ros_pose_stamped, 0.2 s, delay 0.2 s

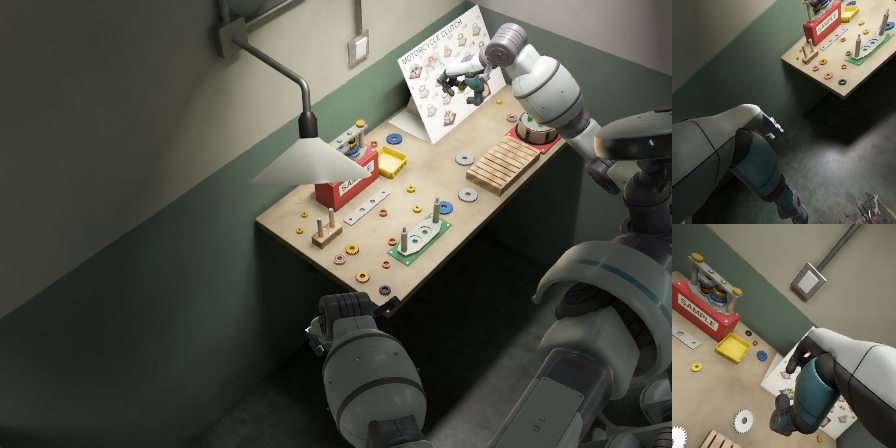R 766 -397 253, 2 -11 -99, 100 5 2, 23, tips 24 27 134, 25 87 135, 9 54 93. L 443 450 234, -25 5 -97, -95 17 25, 119, tips 22 14 152, 30 -130 154, 6 -130 154. Base. Camera -94 939 1428, 50 -47 -73, -73 -68 -6
right_pose: {position: {x: 0.7661, y: -0.3973, z: 0.2535}, orientation: {x: 0.689, y: 0.722, z: -0.033, w: 0.047}}
right_gripper: {position: 0.0232}
right_thumb: {thumb_x: 0.0240, thumb_y: 0.0270, thumb_z: 0.1337}
right_index: {index_x: 0.0250, index_y: 0.0874, index_z: 0.1353}
right_middle: {middle_x: 0.0086, middle_y: 0.0540, middle_z: 0.0930}
left_pose: {position: {x: 0.4428, y: 0.4497, z: 0.2344}, orientation: {x: 0.636, y: -0.761, z: -0.098, w: 0.081}}
left_gripper: {position: 0.1190}
left_thumb: {thumb_x: 0.0215, thumb_y: 0.0136, thumb_z: 0.1519}
left_index: {index_x: 0.0299, index_y: -0.1297, index_z: 0.1536}
left_middle: {middle_x: 0.0058, middle_y: -0.1302, middle_z: 0.1545}
base: {forward: 0.0000, left: 0.0000, turn_left: 0.000}

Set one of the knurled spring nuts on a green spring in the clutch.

right_pose: {position: {x: 0.8136, y: -0.2920, z: 0.2583}, orientation: {x: 0.696, y: 0.717, z: -0.028, w: 0.041}}
right_gripper: {position: 0.0198}
right_thumb: {thumb_x: 0.0242, thumb_y: 0.0283, thumb_z: 0.1326}
right_index: {index_x: 0.0250, index_y: 0.0844, index_z: 0.1353}
right_middle: {middle_x: 0.0086, middle_y: 0.0540, middle_z: 0.0923}
left_pose: {position: {x: 0.4427, y: 0.4497, z: 0.2343}, orientation: {x: 0.636, y: -0.762, z: -0.097, w: 0.081}}
